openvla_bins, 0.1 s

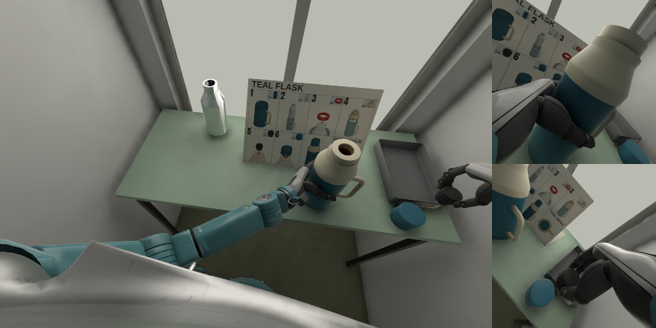R 515 75 499, 0 57 82, -3 -82 57, 33, tips 15 23 124, 24 71 125, 6 71 125. L 248 59 604, 95 19 24, -3 83 -56, 96, tips 15 0 126, 21 -116 116, 5 -114 123. Camera 643, 0 -56 -83

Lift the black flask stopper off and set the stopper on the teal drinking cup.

128 134 137 128 141 147 48 128 128 128 128 128 128 128 128 128 128 128 128 128 128 128 225 128 128 128 128 128 128 128 128 128
